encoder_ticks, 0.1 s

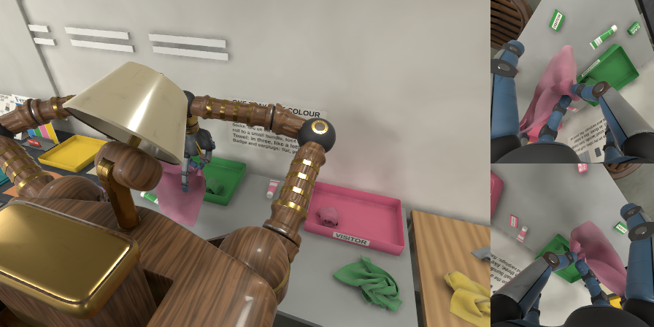R joints 13 113 -77 108 106 -96 9, 512 119 1249, 17 0 -99, 1 100 1, 2, tips 0 0 176, 115 0 177, -1 22 176, -115 0 177. L joints 80 111 -64 128 114 -90 -37, 510 332 1250, 17 0 -99, 1 100 0, 6, tips 0 11 178, 115 0 177, -1 -14 179, -128 0 172. Torso joints 314. Base. Camera -244 -353 1908, 75 28 -60, 35 -94 -1
2196,3339,1177,3280,3259,959,2147,2,0,0,176,115,0,177,-1,22,176,-115,0,177,2963,3307,1315,3503,3341,1024,1628,6,0,11,178,115,0,177,-1,-14,179,-128,0,172,314,0,0,2048

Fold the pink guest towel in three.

2194,3339,1174,3279,3259,958,2148,0,0,11,168,115,0,177,0,6,167,-115,0,177,2964,3305,1313,3503,3339,1024,1626,0,0,-2,170,115,0,177,0,9,164,-129,0,171,314,0,-40,2048
